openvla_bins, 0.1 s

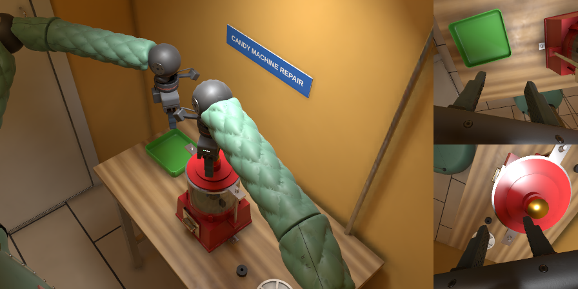R -12 48 1044, -1 69 72, 21 -70 68, 51. L -139 -81 1257, 0 69 73, 25 70 -67, 58. Base. Camera 1121, 1 -69 -73

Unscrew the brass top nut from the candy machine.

129 117 134 127 142 141 118 123 125 124 129 129 131 134 128 128 128
